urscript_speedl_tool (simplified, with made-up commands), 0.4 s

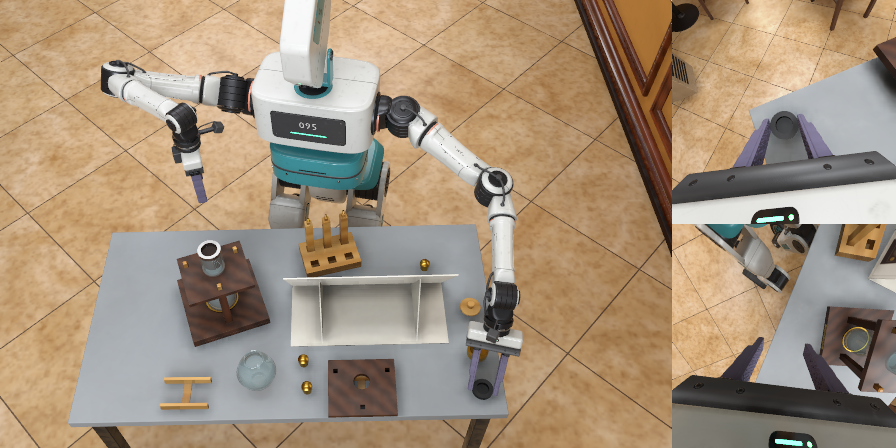R -406 1438 1261, 0 100 0, 26 0 -97, 74. L 334 1629 752, -12 86 -49, -97 0 25, 50. Base. Camera 1655, -2 79 62, 100 2 0

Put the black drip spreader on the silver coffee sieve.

right: speedl(in_tool([0.000, 0.000, 0.000, 0.00, 0.00, 0.00]), a=5)
right: rq_move(108)
left: speedl(in_tool([0.063, 0.011, -0.112, -0.04, 0.00, 0.07]), a=5)
left: rq_move(175)
set_base([0.000, 0.000, 0.000])
